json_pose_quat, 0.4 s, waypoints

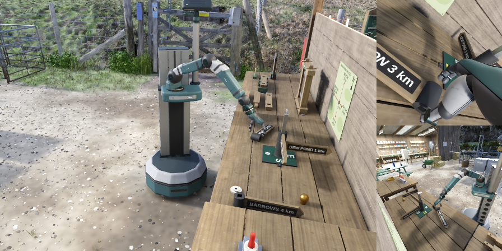R 542 507 64, 0 0 -100, 71 71 0, 81, tips 15 -1 124, 21 95 126, 4 95 125. Base. Camera 2136 -174 931, -89 12 -44, 13 99 1
{"arm": {"position": [0.542, 0.507, 0.064], "rotation": [0.002, -0.383, -0.924, 0.001], "gripper": 0.081, "thumb": [0.015, -0.001, 0.124], "index": [0.021, 0.095, 0.126], "middle": [0.004, 0.095, 0.125]}, "base": [0.000, 0.000, 0.000]}

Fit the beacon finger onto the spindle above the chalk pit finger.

{"arm": {"position": [0.542, 0.508, 0.049], "rotation": [0.001, -0.384, -0.923, 0.000]}}
